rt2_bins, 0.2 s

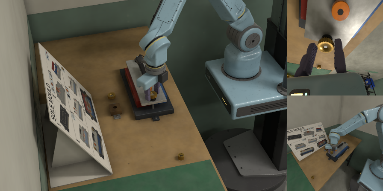R 490 234 88, 1 0 -100, -82 -58 -1, 38. Base. Camera 808 1521 1106, -16 -77 -62, -97 24 -4

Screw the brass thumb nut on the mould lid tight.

0 132 126 128 128 128 187 121 128 128 128
